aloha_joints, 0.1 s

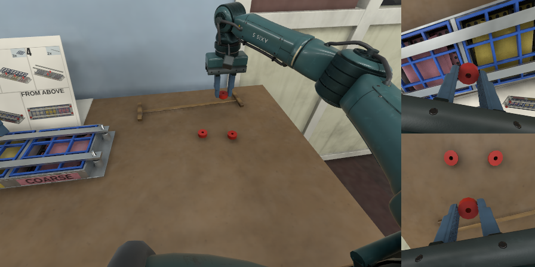R joints 88 29 -77 56 -98 99 -147, 605 -253 134, 0 0 -100, 14 99 0, 30. L joints 97 35 -97 44 -84 92 151, 613 359 134, -1 0 -100, 62 79 -1, 30. Torso joints 267. Base. Head -17 43. Camera 109 -24 460, 70 -22 -68, -30 -96 0
[1.687, 0.604, -1.691, 0.771, -1.461, 1.606, 2.639, 0.27, 1.541, 0.511, -1.350, 0.972, -1.708, 1.729, -2.557, 0.27, 0.267, 0.000, 0.000, 0.000, -0.299, 0.749]

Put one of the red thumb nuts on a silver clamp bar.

[1.686, 0.603, -1.691, 0.769, -1.461, 1.606, 2.637, 0.16, 1.542, 0.510, -1.351, 0.970, -1.708, 1.729, -2.557, 0.16, 0.267, 0.002, 0.019, -0.005, -0.299, 0.749]
